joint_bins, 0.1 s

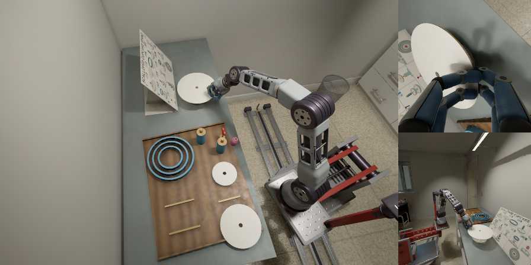R joints 81 23 91 25 37 146, 497 -669 78, 34 -45 -83, -36 75 -56, 0, tips 18 19 119, 18 13 142, -18 18 144, -18 14 123. Torso joints 207. Base. Camera 897 20 1001, -21 -45 -87, -90 43 -1

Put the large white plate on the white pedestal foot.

128 128 130 130 127 126 0 128 128 128 128 128 128 128 128 128 128 128 128 128 128 128 128
